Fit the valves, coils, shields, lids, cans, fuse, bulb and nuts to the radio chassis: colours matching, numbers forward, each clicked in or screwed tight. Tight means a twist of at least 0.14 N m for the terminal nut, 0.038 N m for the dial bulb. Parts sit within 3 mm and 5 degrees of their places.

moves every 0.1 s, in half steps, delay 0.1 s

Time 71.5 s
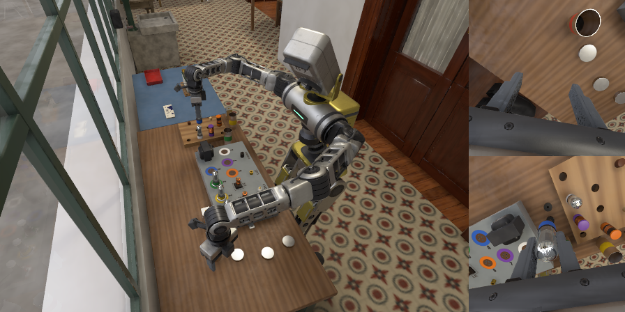C543 R451694533500600501490499599027e494655590 L487708356500600500565500576068e554647383

R522508421500536500500
R524510419499536499500
R525512418499536499500
R525516418500536500500
R526520416500536500500
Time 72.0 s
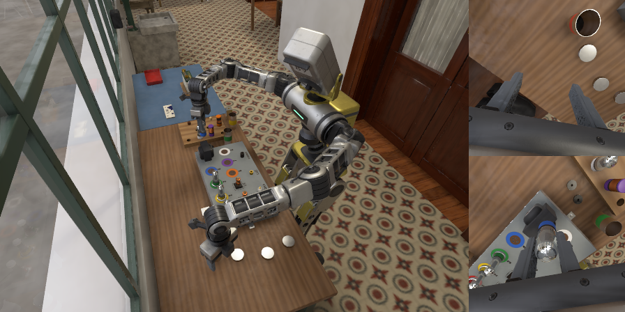C543 R458697510500600500524499597027e486655577 L487708356500600500565500576068e554647383

R526524414499536501500
R528534412500534500500
R525542415500532500500
R520550429499528501500
R515554447499524501500e492516455
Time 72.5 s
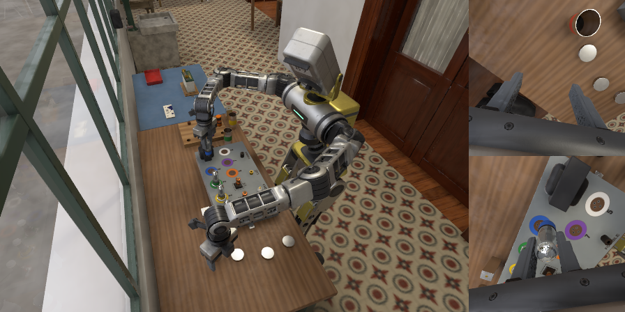C543 R465707487500600501554499584027e480657558 L487708356500600500565500576068e554647383

R511550470499518499500
R505542486500512500500
R501534496500506500500
R499524499
R499514501
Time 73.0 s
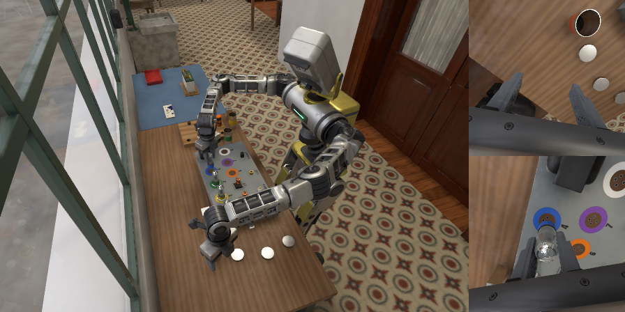C543 R467719480500600500564500577027e479662551 L487708356500600500565500576068e554646383

hold
hold
R501512501
R501524501
R500524500
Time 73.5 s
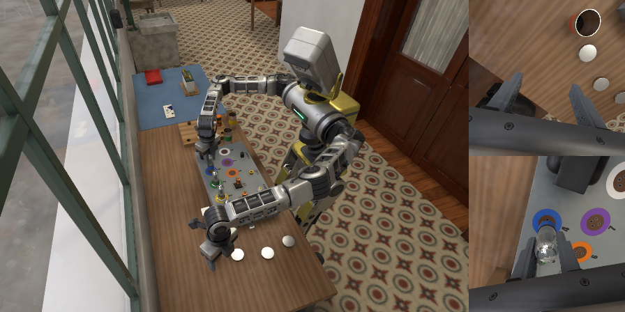C543 R467722481500600500564500577027e479664552 L487708356500600500565500576068e554646383

R500518500
R500516500
R501520501
R500524500
R500528500
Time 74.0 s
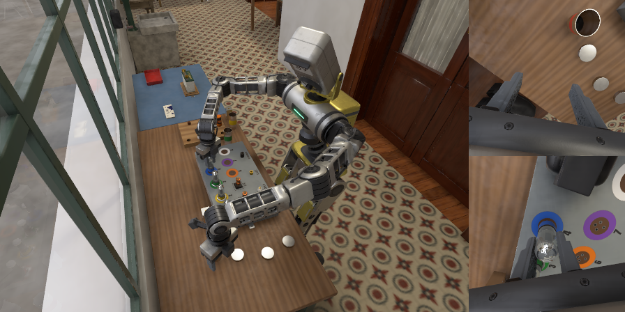C543 R467725481500600500564500577027e479665551 L488707356500600500565500576068e554646383

R501534501
R500534503
hold
R500532500
hold
hold
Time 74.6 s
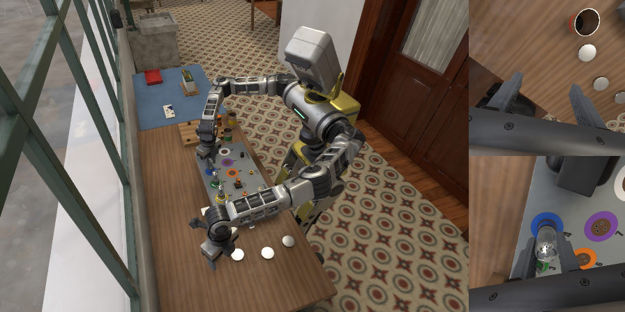C543 R467727481500600500564500577027e479666551 L488707356500600500565500576068e554647383

R500518500
R500506500
R500500500
R500496500500500500500
R500494500
hold
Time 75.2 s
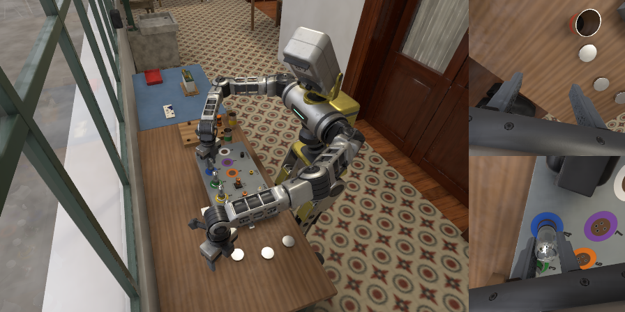C543 R467727481500600500564500577027e479666552 L487708356500600500565500576068e554647383

hold
R500496500
hold
hold
R500496500500500500525
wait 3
R500490500
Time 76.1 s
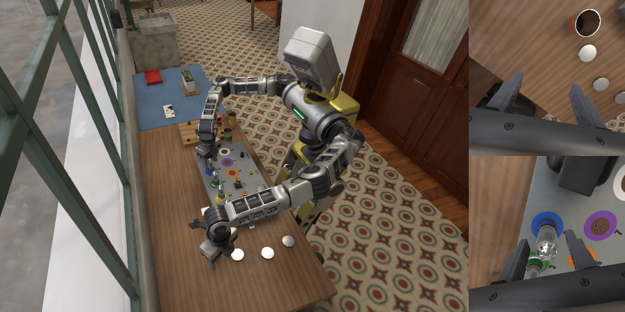C543 R467726481500600500564500577052e479666552 L487707356500600500565500576068e554646383

R500468500
R499444507500496500500
R494426522500486500500
R488432543500474500500
R480454571500462500500
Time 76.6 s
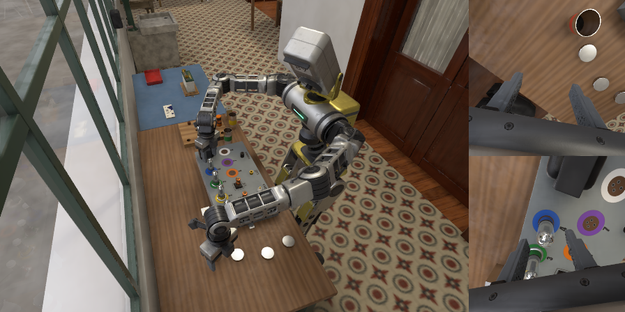C543 R466712484500600500558500582052e480659557 L487708356500600500565500576068e554646383

R476476583500456500500
R475488582500452500500
R476492578501452499500
R479496575501452499500
R479498572500452500500
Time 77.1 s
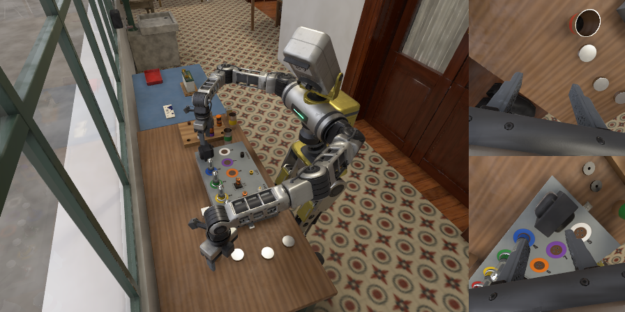C543 R460707504500600500523500597052e484658572 L487708356500600500565500576068e554646383

R480500571500452500500
R480500571500452500500
R480502571500452500500
R479504572500452500500e529494539
R477506574501450501500
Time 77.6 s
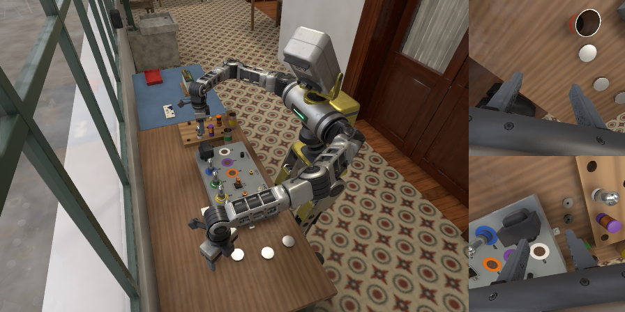C543 R454707526500600500472500596052e493658588 L487708356500600500565500576068e554647383

R476506575501450501500
R476510578500452500500
R478518579500456500500
R479524575500460500500
R483530558500468500500
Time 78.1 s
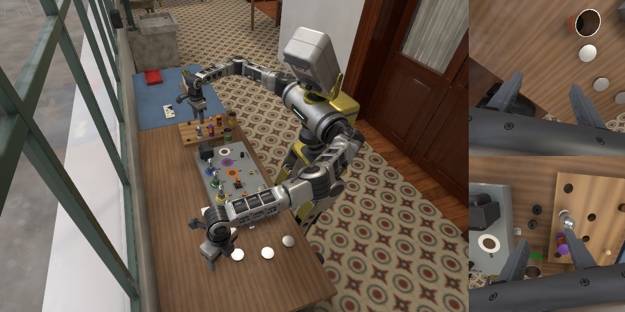C543 R447710547500600500434500575052e501660597 L487708356500600500565500576068e554647383

R489536533500478500500
R495534514501488501500
R499528504
R500518500
R500510500500500500500
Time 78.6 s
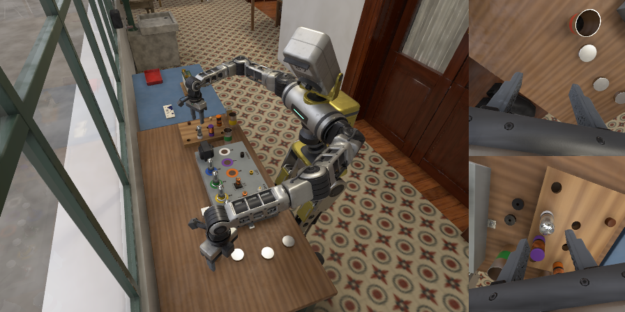C543 R445718554500600500424500564052e502661598 L487708356500600500565500576068e554647383

hold
hold
hold
R500512500
R500528500
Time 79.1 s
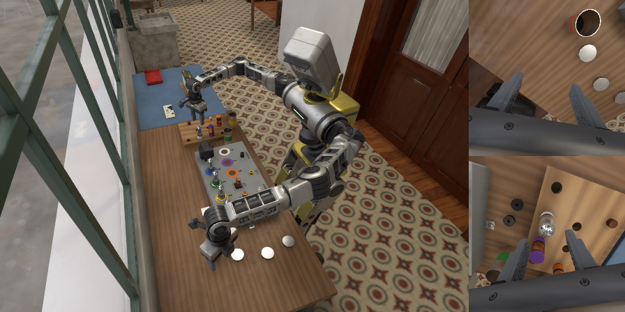C543 R445720554500600500424500564052e502662598 L487708356500600500565500576068e554647383

R500544500
R500554500
R499550499
R500542500
R500526500
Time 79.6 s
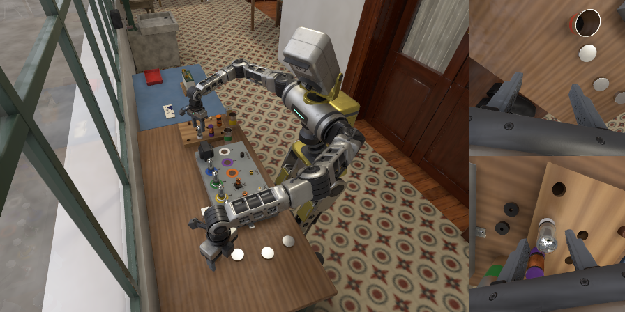C543 R445732554500600500424500564052e501664597 L487708356500600500565500576068e554647383

R500512500
R500504500
hold
R500500500500500500460
R500500500500500500460
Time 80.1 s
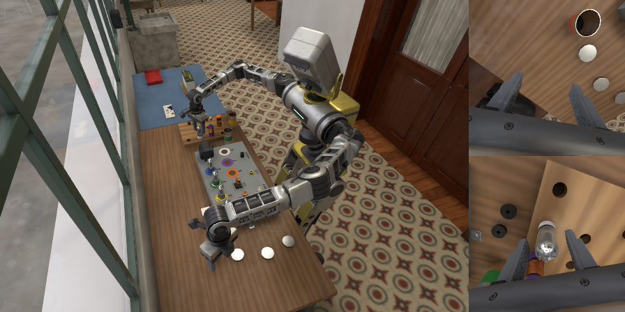C543 R445735554500600500424500564034e501665597 L487708356500600500565500576068e554647383

R500500500500500500466
hold
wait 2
R500484500
R501466499500502500500
R513448485500520500500
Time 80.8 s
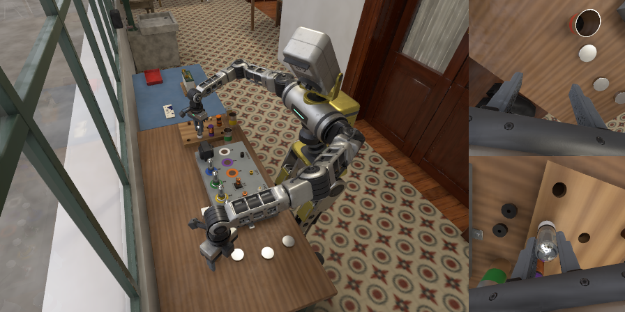C543 R445732554500600500424500565027e501665597 L487708356500600500565500576068e554647383

R527442473500538500500
R537450461500550500500
R543464452499556499500
R544474451500558497500e493488496
R544480451501558499500
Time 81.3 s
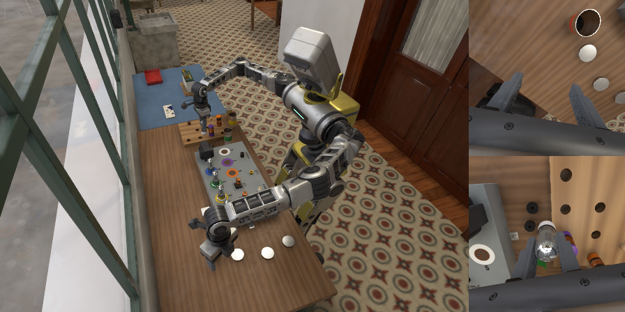C543 R455719543500600500461500592027e502662598 L487708356500600500565500576068e554647383

R544484451500558500500
R544488454500560500500
R543488455500560500500
R543488452500558500500
R545490449499558499500
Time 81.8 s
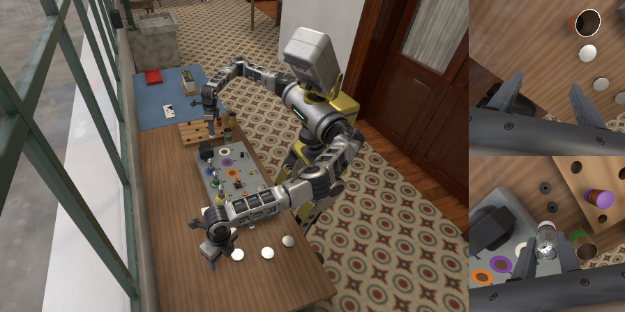C543 R466716531499600500511500599027e500661596 L487708356500600500565500576068e554647383

R545492449499558499500
R547496451500554500500
R545500452500548500500
R535508461500536500500e480498477
R524518473500526500500e486500482
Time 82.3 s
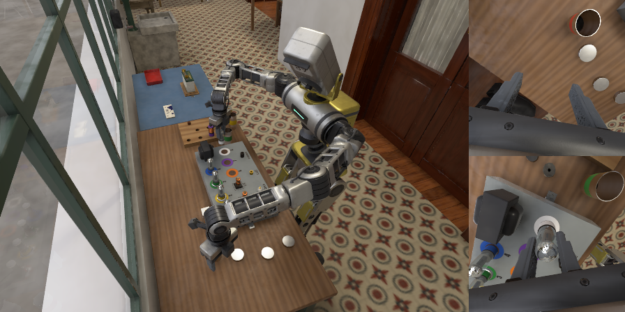C543 R480715517499600500559500581027e493661588 L487708356500600500565500576068e554647383

R512522487499514499500
R504522496
R500512500
hold
hold
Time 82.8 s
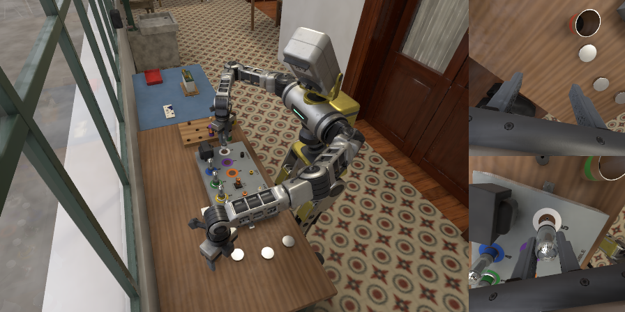C543 R481719515500600500564500577027e492662587 L487708356500600500565500576068e554647383

R499514501
R497526503
R497526503
R499520501
R500516500
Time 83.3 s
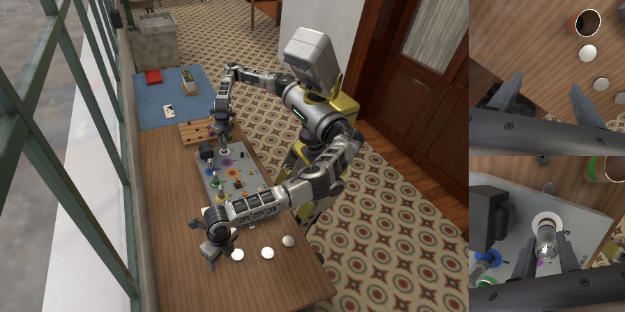C543 R481724515500600500563500577027e492664587 L487708356500600500565500576068e554647383

R500520500
R500524500
R499526501
R499532501
R499530501
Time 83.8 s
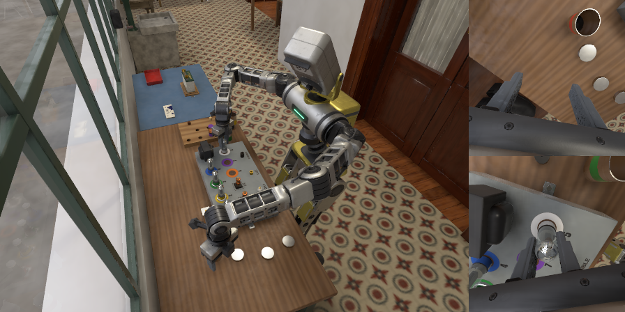C543 R481726515500600500563500577027e492665587 L488707356500600500565500576068e554647383

R499532501
hold
hold
R499520501
R499508501
R499500501
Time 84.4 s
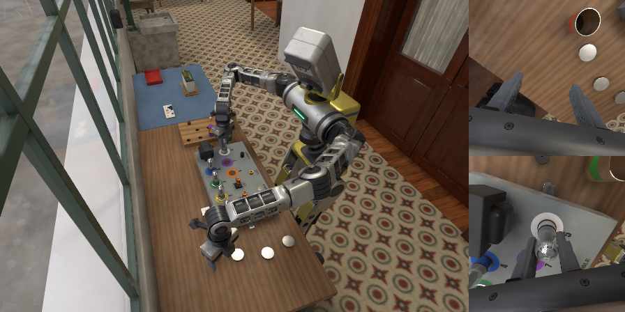C543 R481726515500600500563500577027e492665586 L488708356500600500565500576068e554647383

R499496501
hold
hold
hold
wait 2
R499496501501500501525
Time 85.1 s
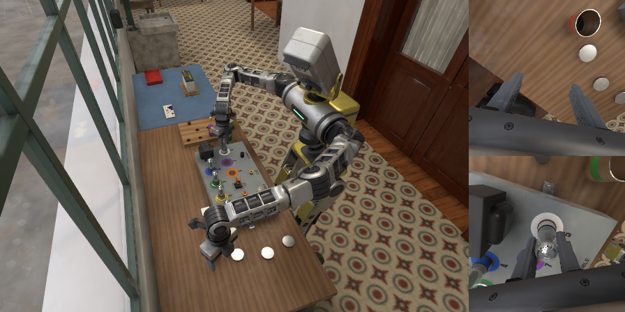C543 R481726515500600499563500577027e492665587 L487707356500600500565500576068e554647383

hold
R500498500
hold
R501490499
R500468500
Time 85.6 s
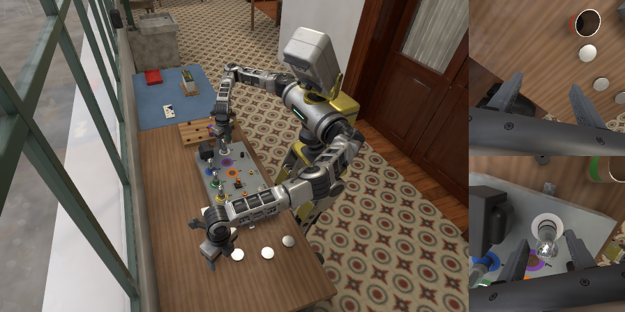C543 R481725515500600500564500577052e492665587 L487708356500600500565500576068e554647383

R499448510500496500500
R497434524500486500500
R494442546501474499500
R490466569501462499500
R487486577500454500500
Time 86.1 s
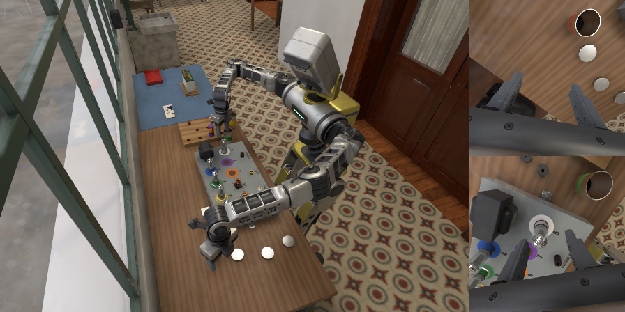C543 R480712523500600500552500586052e495661591 L487708356500600500565500576068e554647383

R489496576500452500500
R488500570500452500500
R488502567500452500500
R490502566500452500500
R489500563500452500500
